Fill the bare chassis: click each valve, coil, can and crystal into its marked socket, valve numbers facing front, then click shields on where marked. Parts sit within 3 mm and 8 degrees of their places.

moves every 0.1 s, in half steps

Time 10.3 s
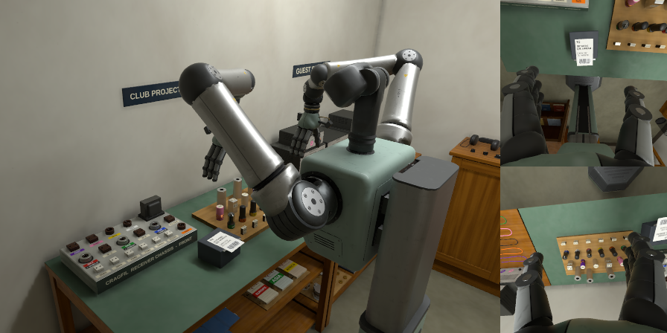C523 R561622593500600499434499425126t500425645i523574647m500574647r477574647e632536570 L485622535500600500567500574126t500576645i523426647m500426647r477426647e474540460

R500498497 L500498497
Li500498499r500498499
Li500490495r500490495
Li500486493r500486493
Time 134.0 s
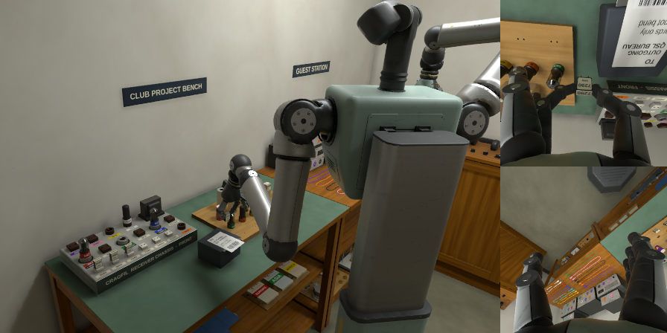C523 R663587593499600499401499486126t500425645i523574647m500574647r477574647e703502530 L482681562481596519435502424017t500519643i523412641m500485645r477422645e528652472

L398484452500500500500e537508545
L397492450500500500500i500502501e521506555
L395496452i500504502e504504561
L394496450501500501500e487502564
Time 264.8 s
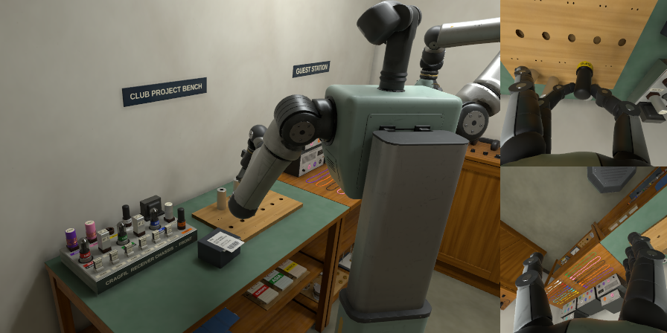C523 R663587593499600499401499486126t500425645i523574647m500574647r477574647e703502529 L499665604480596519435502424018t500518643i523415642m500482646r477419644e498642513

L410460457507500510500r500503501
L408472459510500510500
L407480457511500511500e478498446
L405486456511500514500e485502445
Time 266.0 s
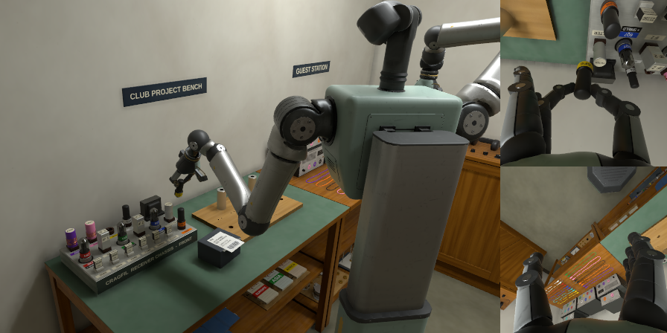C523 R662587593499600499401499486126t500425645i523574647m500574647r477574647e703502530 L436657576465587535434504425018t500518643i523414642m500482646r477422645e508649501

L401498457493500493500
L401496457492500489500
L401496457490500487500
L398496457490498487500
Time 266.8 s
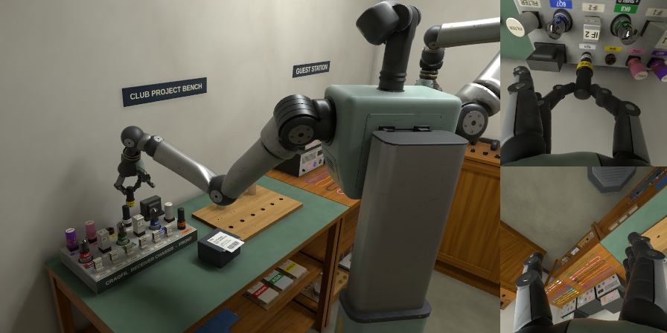C523 R662587593499600499401499486126t500425645i523574647m500574647r477574647e703502529 L392658558482596523434506425018t500518643i523414642m500482646r477422645e482631517

L412528460494500494500
L435544469e458452508
L456554479
L479550490
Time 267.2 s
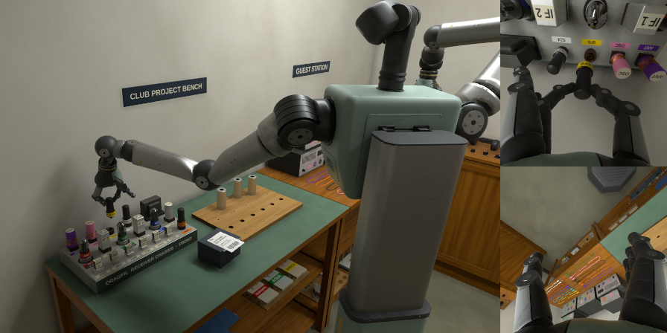C523 R662587593499600499401499486126t500425645i523574647m500574647r477574647e703502530 L377668552485597521434506425018t500518643i523414642m500482646r477422645e471620518

L493540496
L500526497
L503516497
hold
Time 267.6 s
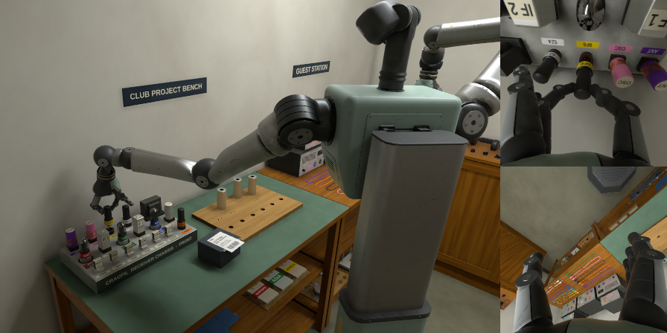C523 R662587593499600499401499486126t500425645i523574647m500574647r477574647e703502530 L376674551485597521434506425018t500518643i523414642m500482646r477422645e471620518

L503500500
hold
hold
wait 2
L504496499
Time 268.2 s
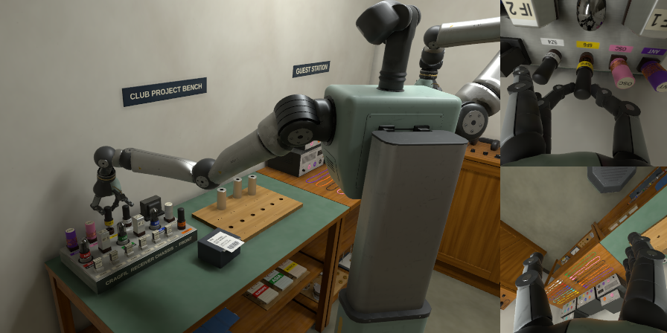C523 R662587593499600499401499486126t500425645i523574647m500574647r477574647e703502530 L376675552484597521434505425018t500518643i523414642m500482646r477422645e471620518

L506496497
hold
hold
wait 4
L500498497501498499500
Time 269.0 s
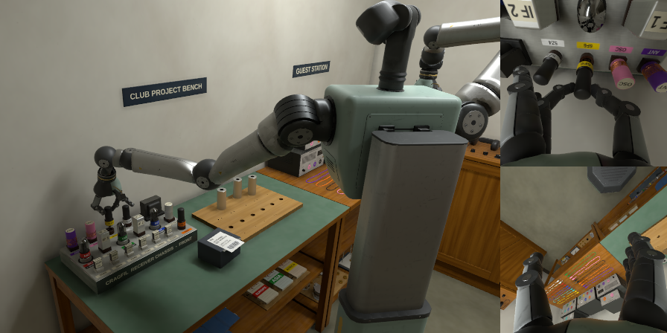C523 R662587593499600499401499486126t500425645i523574647m500574647r477574647e703502530 L376675551484597521434505425018t500518643i523414642m500482646r477422645e472620518

L497500497501496499500
L497502497
L500504497
L503504497
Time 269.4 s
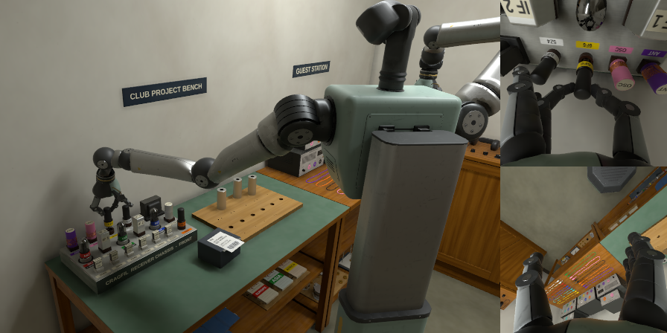C523 R662587593499600499401499486126t500425645i523574647m500574647r477574647e703502530 L375676551485597521436506424018t500518643i523413642m500482646r477422645e471619519

L503506497
L503510497
L503514497
L504512499
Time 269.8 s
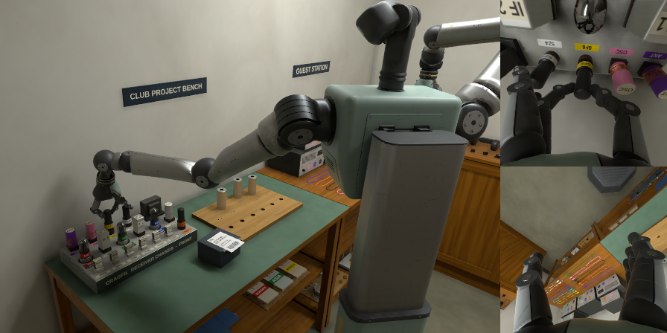C523 R662587593499600499401499486126t500425645i523574647m500574647r477574647e703502530 L375679551485597521436506424018t500518643i523413642m500482646r477422645e471619518

L503508500
L501502499
hold
hold
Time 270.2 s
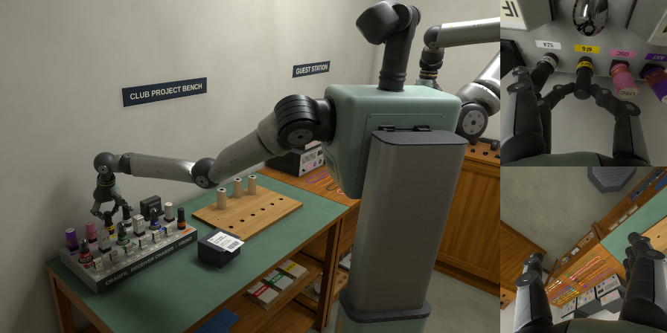C523 R662587593499600499401499486126t500425645i523574647m500574647r477574647e703502530 L375680551485597521436506424018t500518643i523413642m500482646r477422645e471619518

L503510497
L503524497
L504528499
L503536500t500466480
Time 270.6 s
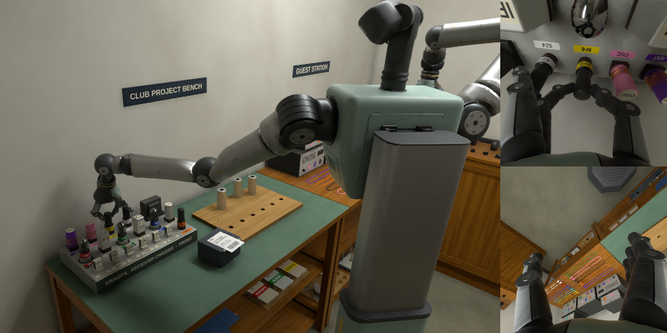C523 R663587593499600499401499486126t500425645i523574647m500574647r477574647e703502530 L375681551484596521436506424018t500517643i523413642m500482646r477422645e471619518

L503538500t500465478m500553459
hold
L503536500499500496500
hold
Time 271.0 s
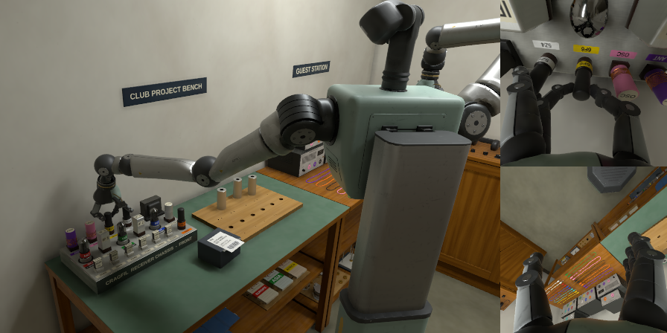C523 R663588593499600499401499486126t500425645i523574647m500574647r477574647e703502530 L375681551484596521436506423018t500516642i523413641m500480646r477422645e470618518

hold
L506520500t500467481m500553461
L506506500t500470484i500498499m500550466
L503498500t500475488i500499499m500544474r500501501
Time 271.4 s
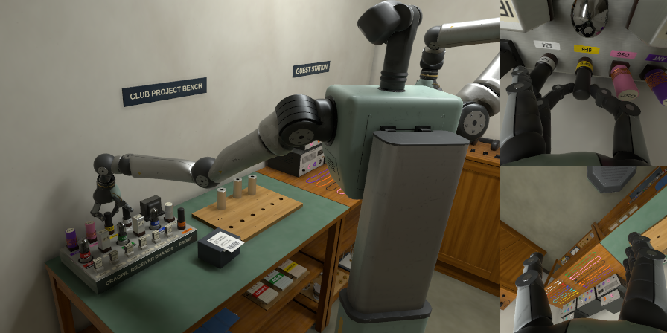C523 R662587593499600499401499485126t500425645i523574647m500574647r477574647e703502530 L375681551485597521436507423018t500517643i523413641m500481646r477422645e471619518

L504490499t500479491m500537481
Lt500484494m500530487
Lt500486495i500502501m500526489
L503492497t500489496i500504502m500521492
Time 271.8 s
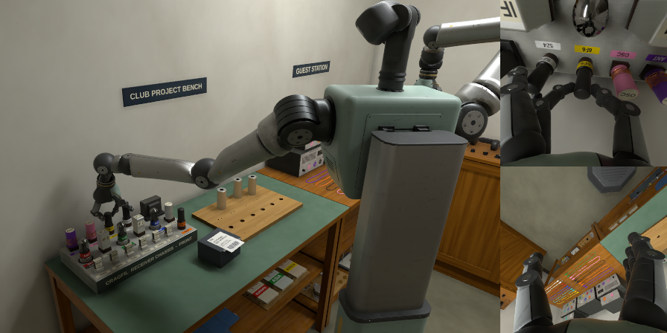C523 R662587593499600499401499486126t500425645i523574647m500574647r477574647e703502530 L376681551485597521436507424020t500518644i523413641m500481647r477423646e471619518

Lt500491497m500517494r500500499
Lt500494498i500502501m500512496
L501496499t500498499i500499499m500504499r500499500
Lt500500499i500497499m500501500r500499500
L503484497t500501500m500500499
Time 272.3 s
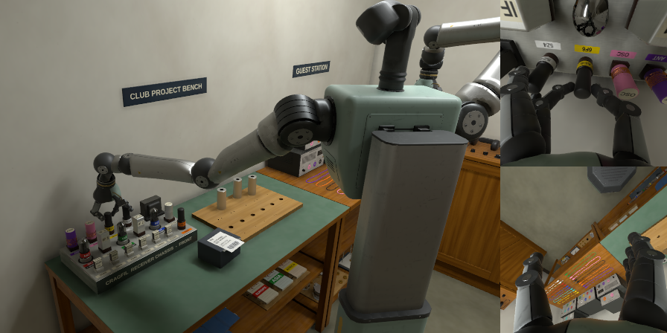C523 R662587593499600499401499486126t500425645i523574647m500574647r477574647e703502529 L375680551485597521436506424023t500520644i523413641m500479647r477422645e471619518

L504470499m500500499
L510458504t500501500m500500499
L521454513t500503500i500501500m500498500
L544460530t500506500i500497498m500494500r500492496
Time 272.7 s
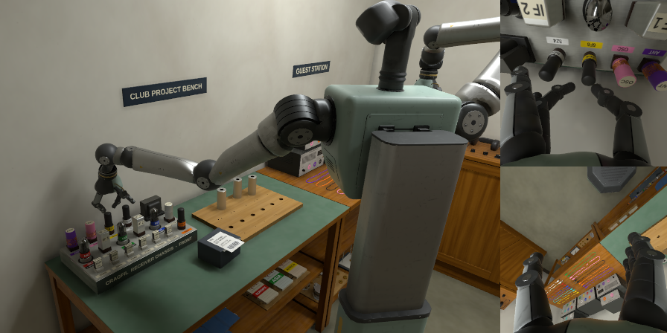C523 R662587593499600499401499486126t500425645i523574647m500574647r477574647e703502530 L378672553485597521436506423025t500522644i523414642m500479647r477423646e472621518

L563470547t500503500i500492494m500498500r500485492
L576480560t500505501i500488491m500496500r500480488
L583486564501500501500t500507501i500489492m500495500r500484489
L585492565t500510500i500491493m500491500r500490492
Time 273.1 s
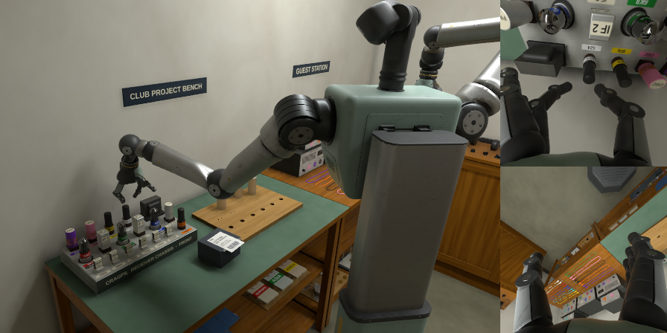C523 R662587593499600499401499486126t500425645i523574647m500574647r477574647e703502530 L395668567484596521436506423037t500527645i523402633m500473647r477403634e482629520

L586494567501500501500t500510500i500494495m500491500r500493494
L586496567503502503500
L583496564503502503500e534520506
L585498565500500503500i500498498
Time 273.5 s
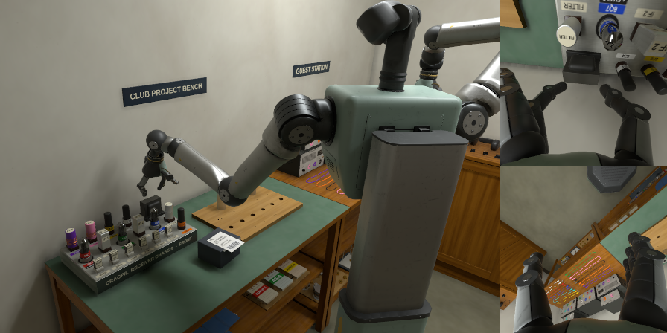C523 R662587593499600499401499486126t500425645i523574647m500574647r477574647e703502530 L413667581482596522436505424052t500535645i523399631m500466647r477398630e492635521

L586498567501500504500
L586500567503500503500
L583498564503500503500
L583498564503500503500
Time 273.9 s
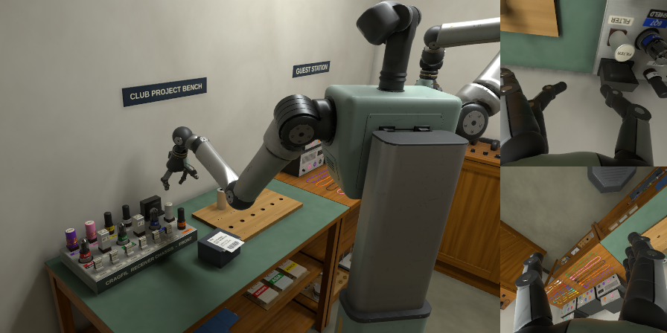C523 R662587593499600499401499486126t500425645i523574647m500574647r477574647e703502529 L431667596479595523436504423052t500536645i523399631m500466647r477398630e497639521

L583500564503500503500
L583500564503500503500
L585498565503502506500
L582498565
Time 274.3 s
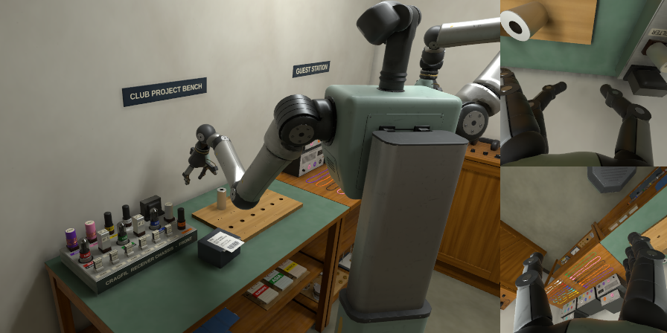C523 R662587593499600499401499486126t500425645i523574647m500574647r477574647e703502529 L450667611475594524435503424052t500536645i523399631m500466647r477398630e501639523

L582498565503500503500
L583498564504500504500e518486538
L583500564e520484542
L585500565503500503500e525482545
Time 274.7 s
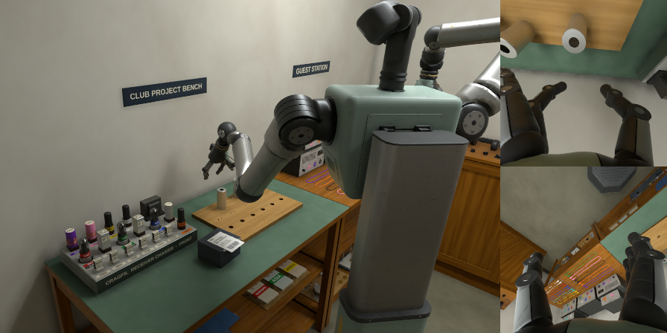C523 R662587593499600499401499486126t500425645i523574647m500574647r477574647e703502529 L468667626473593526435502424052t500536645i523399631m500466647r477398630e504637530

L585500565503500503500
L583500564503500503500
L585502565
L583504564501500501500
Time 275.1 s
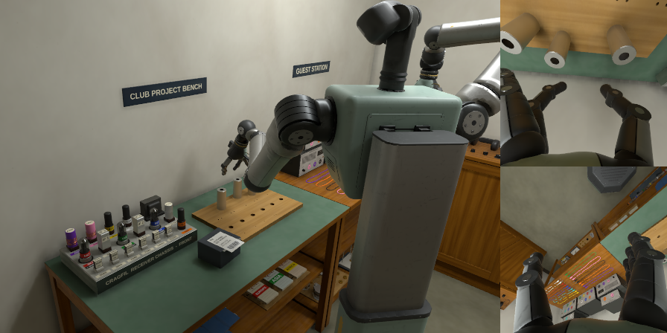C523 R662587593499600499401499486126t500425645i523574647m500574647r477574647e703502529 L486668640470592527436502423052t500536645i523399631m500466647r477398630e511632541

L582506565503500503500
L582512565
L579516562
L569520553
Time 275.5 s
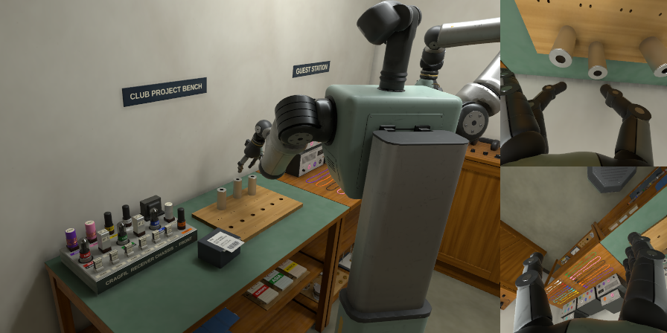C523 R663587593499600499401499486126t500425645i523574647m500574647r477574647e703502529 L504671655469591527436501423052t500536645i523399631m500466647r477398630e524625552

L556526543
L535530527
L518532513
L507526501
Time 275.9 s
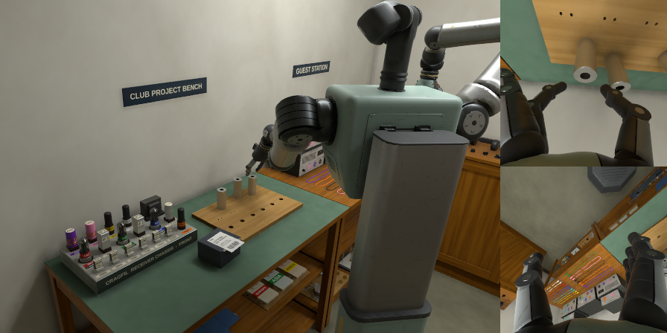C523 R663587593499600499401499486126t500425645i523574647m500574647r477574647e703502529 L511678661469591527436501424053t500536645i523399631m500466647r477398630e532618558

L500514497
L496506496
hold
hold
hold
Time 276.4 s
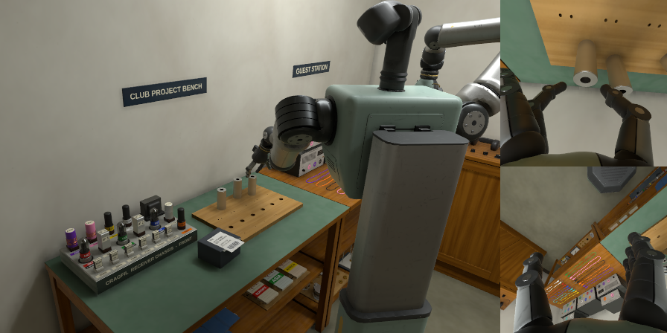C523 R663587593499600499401499486126t500425645i523574647m500574647r477574647e703502529 L511680661469591527435501424053t500536645i523399631m500466647r477398630e533619558

hold
hold
L494498494
hold
L496498496
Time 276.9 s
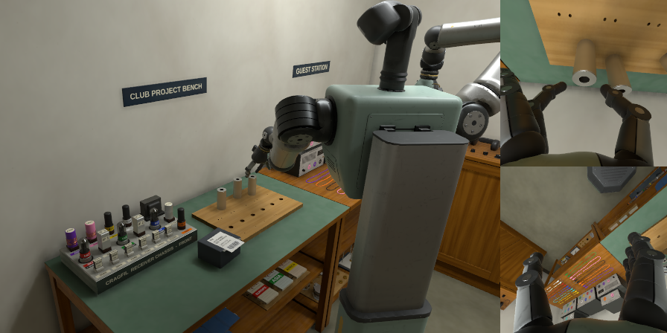C523 R663587593499600499401499486126t500425645i523574647m500574647r477574647e703502529 L510680660469591528435501424053t500536645i523399631m500466647r477398630e532619557

hold
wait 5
L500506494
L503516494t500498500i500498498m500502500
L503524494t500497500m500505500
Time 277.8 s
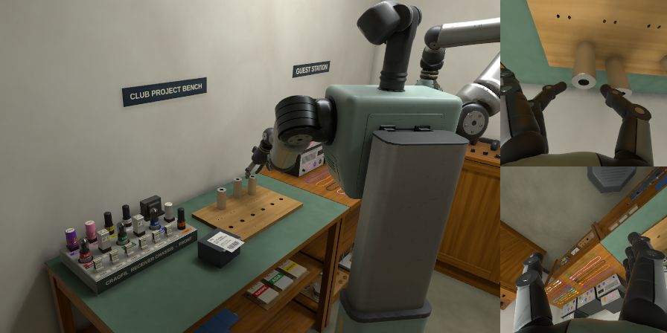C523 R663587593499600499401499486126t500425645i523574647m500574647r477574647e703502529 L511682660469591527435501424052t500536645i523399631m500466647r477398630e533619557

L501524496t500488498i500501500m500518496r500504503
L499520496t500498500i500498498m500502500r500499499
L499510496t500496500m500501500r500499499
Lt500492499i500496497m500512498r500499499
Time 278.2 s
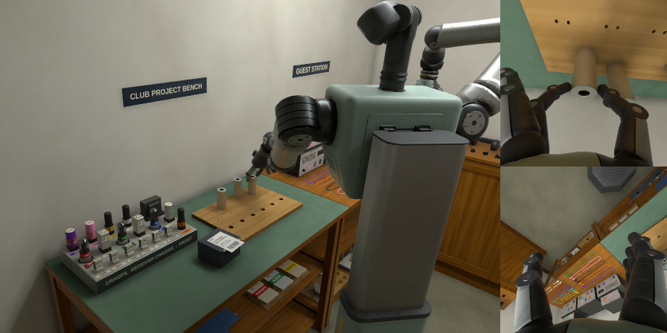C523 R663587593499600499401499486126t500425645i523574647m500574647r477574647e703502529 L511686660469591527435501424041t500531644i523401633m500472646r477399630e533619557

Lt500476492i500499499m500537485r500504504
Lt500463483i500503503m500552468r500506505
Lt500461480i500507505m500552464r500506505
Lt500459479i500506505m500553463r500506505
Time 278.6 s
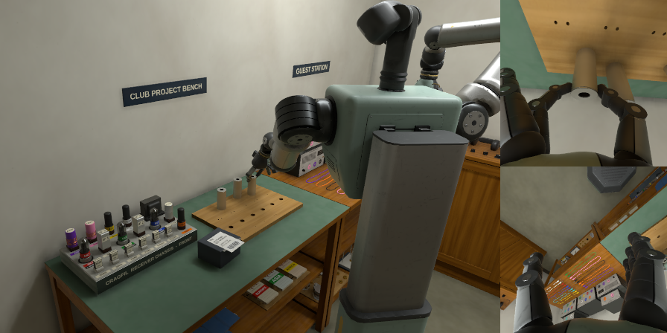C523 R663587593499600499401499486126t500425645i523574647m500574647r477574647e703502529 L511686660469591527435501424033t500528644i523403634m500477645r477403634e533619557

L499490499t500460479i500506505r500507505
L499482496t500461480i500507504r500507505
L499472496i500506504r500506504e504494504
L497464494i500504503r500506504
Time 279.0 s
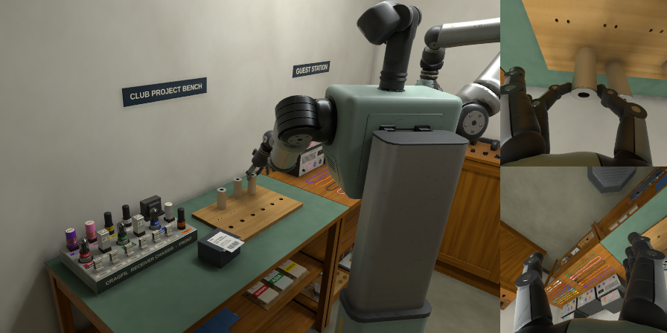C523 R663587593499600499401499486126t500425645i523574647m500574647r477574647e703502529 L511683660469591527435501424033t500527644i523411640m500476645r477410639e533619557

L496448496i500507504r500505503
L489438491i500505503
L479424487i500501501
L465416482i500501500r500502501
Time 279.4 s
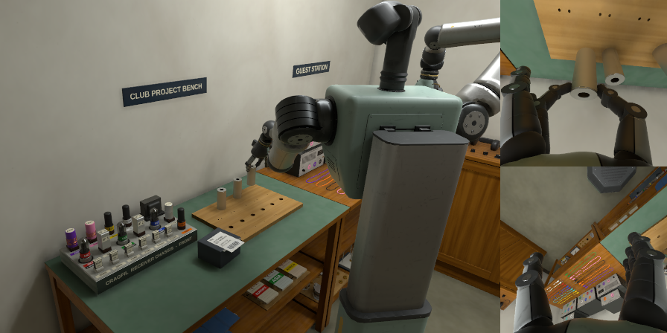C523 R663587593499600499401499486126t500425645i523574647m500574647r477574647e703502529 L509670659469591528435502424033t500527644i523415642m500476645r477415642e530620556

L449416472
L434422464499500501500i500500499r500502501
L422434459499502501500i500502501r500502501
L414444456i500504502r500502501
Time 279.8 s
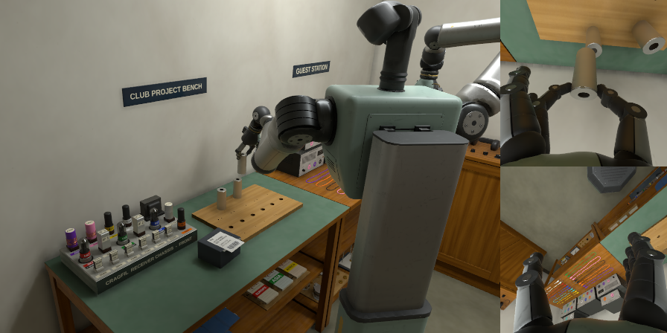C523 R663587593499600499401499486126t500425645i523574647m500574647r477574647e703502529 L496654652469591528435501424033t500527644i523416642m500476645r477417643e515621553

L410458452
L407468449500500500500
L404476446500502500500
L405482445i500502501r500502500
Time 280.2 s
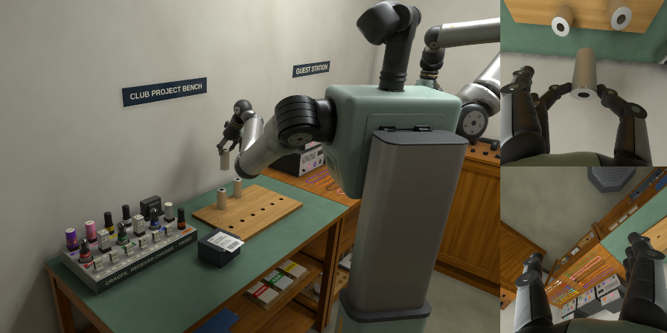C523 R662587593499600499401499486126t500425645i523574647m500574647r477574647e703502529 L476647642470591528434501425033t500527644i523420645m500476645r477418644e502623546

L407488443500502500500e468510470
L408492442500502500500e473510470
L410496440500504500500r500502501e479512470
L411498439500504500500e483514472
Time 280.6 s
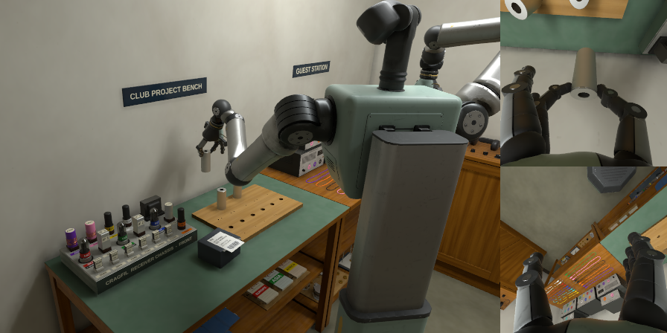C523 R662587593499600499401499486126t500425645i523574647m500574647r477574647e703502529 L455645630471591529432502427033t500527644i523422645m500476645r477420644e495626538

L413498435500502500500e483512472
L415498432500502500500e486510475
L417496430500504500500e487510476
L420496428501504501500e489510477
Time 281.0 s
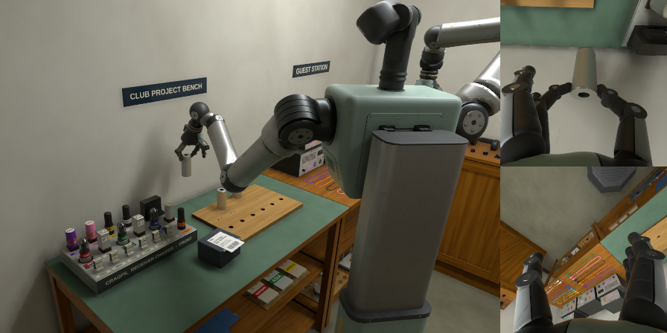C523 R662587593499600499401499486126t500425645i523574647m500574647r477574647e703502529 L436645615472591531430503428033t500527644i523422645m500476645r477422645e492629531

L422498425500504500500
L424496423500504500500
L427498421500504500500
L430498418500504500500
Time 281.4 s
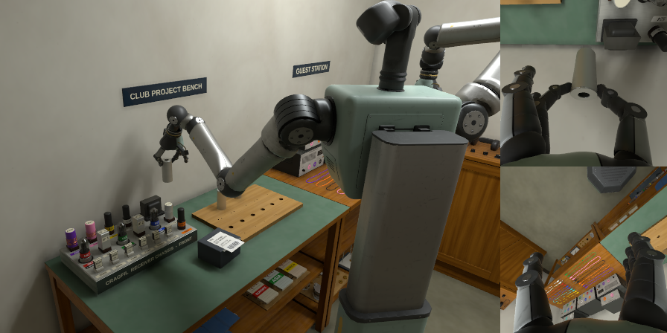C523 R662587593499600499401499486126t500425645i523574647m500574647r477574647e703502529 L420645599474591532428504431033t500527644i523422645m500476645r477422645e489631527

L431498414
L437496414500502500500
L439496411500504500500
L439496408500504500500
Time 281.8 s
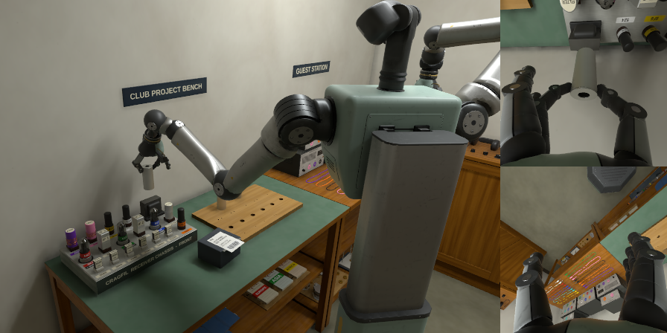C523 R662587593499600499401499486126t500425645i523574647m500574647r477574647e703502529 L405645580475591533426504433033t500527644i523422645m500476645r477422645e487631523

L445498408500504500500
L447498406
L448498405500502500500
L451496402500502500500
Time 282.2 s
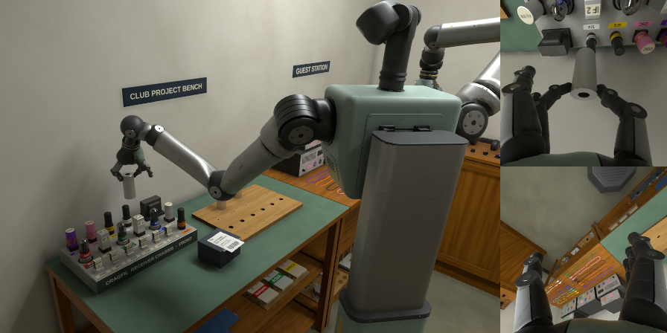C523 R662587593499600499401499486126t500425645i523574647m500574647r477574647e703502530 L392645560477591535424505435033t500527644i523422645m500476645r477422645e482630519

L454498402500502500500
L454498399499502501500
L458500401
L458502401500502500500
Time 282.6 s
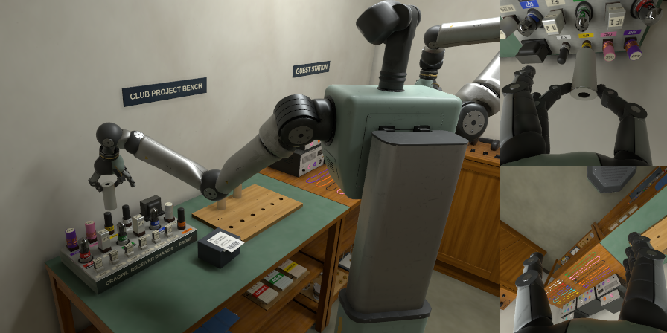C523 R662587593499600499401499486126t500425645i523574647m500574647r477574647e703502530 L382646539477591535423505437033t500527644i523422645m500476645r477422645e476627514

L459504399
L461506401
L466510412
L473514425
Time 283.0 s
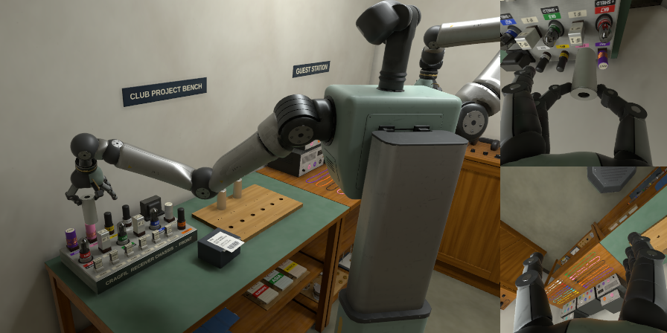C523 R662587593499600499401499486126t500425645i523574647m500574647r477574647e703502530 L373648518478591536422506437033t500527644i523422645m500476645r477422645e470623508

L482518448
L490520467
L497518483
L500512494
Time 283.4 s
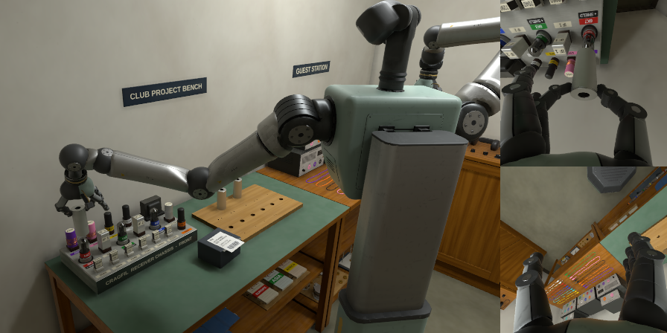C523 R662587593499600499401499486126t500425645i523574647m500574647r477574647e703502530 L370653510478591536422506437033t500527644i523422645m500476645r477422645e468622505

hold
hold
hold
L503498497
hold
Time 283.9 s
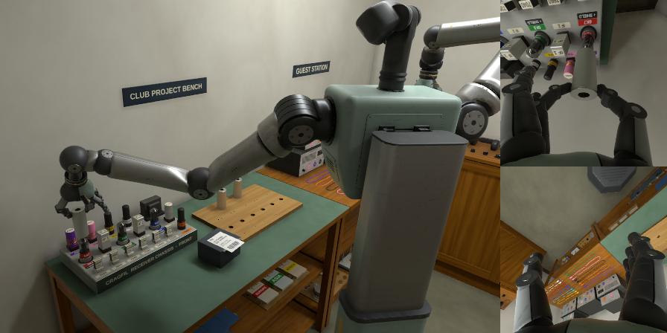C523 R662587593499600499401499486126t500425645i523574647m500574647r477574647e703502530 L370654510478591535423505437033t500527644i523422645m500476645r477422645e468622505

L506498500
hold
hold
L504496499
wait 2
